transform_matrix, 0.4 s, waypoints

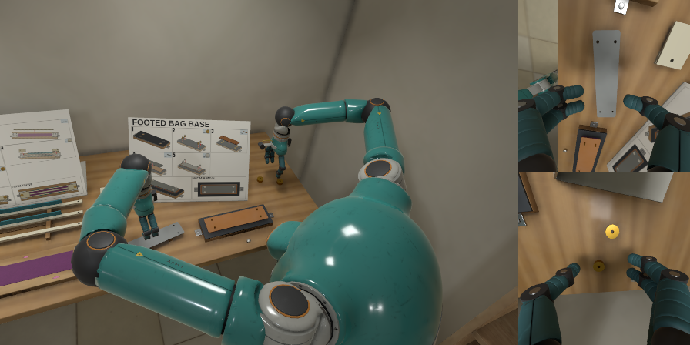R 433 -388 886, 0 -1 -100, 85 -52 0, 68, tips 0 -43 146, 12 42 146, -12 41 147. L 545 136 901, 0 -1 -100, 93 -36 0, 51, tips 0 35 133, 12 -33 133, -12 -33 133. Base. Camera -6 478 1700, 38 -65 -66, -79 -60 14
right matrix: 0.524 0.852 0.000 0.433 0.852 -0.524 -0.006 -0.388 -0.005 0.003 -1.000 0.886; gripper: 0.068; thumb: 0.000 -0.043 0.146; index: 0.012 0.042 0.146; middle: -0.012 0.041 0.147
left matrix: 0.355 0.935 -0.002 0.545 0.935 -0.355 -0.007 0.136 -0.007 0.001 -1.000 0.901; gripper: 0.051; thumb: 0.000 0.035 0.133; index: 0.012 -0.033 0.133; middle: -0.012 -0.033 0.133
base: 0.000 0.000 0.000

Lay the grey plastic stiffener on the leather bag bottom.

right matrix: 0.524 0.852 0.003 0.481 0.852 -0.524 -0.010 -0.453 -0.007 0.007 -1.000 0.888; gripper: 0.069; thumb: 0.000 -0.044 0.146; middle: -0.012 0.042 0.147
left matrix: 0.297 0.955 0.005 0.549 0.955 -0.297 -0.005 0.142 -0.003 0.006 -1.000 0.872; thumb: 0.000 0.034 0.132; index: 0.012 -0.034 0.133; middle: -0.012 -0.034 0.133
